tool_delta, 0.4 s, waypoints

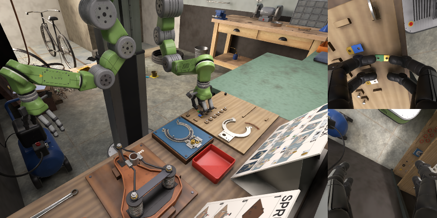R -502 520 584, 0 100 0, 96 0 -28, 126, tips 18 -74 147, 18 74 147, -18 74 147, -18 -74 147. L 201 553 768, 8 100 4, -43 0 90, 21, tips 18 18 131, 18 -19 131, -18 -18 131, -18 17 130. Base. Camera 1365, 1 58 82, 100 -1 0

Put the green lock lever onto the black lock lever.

R500500500 L503494487501500509485t500497498i500506497m500505498r500495498 B500500500
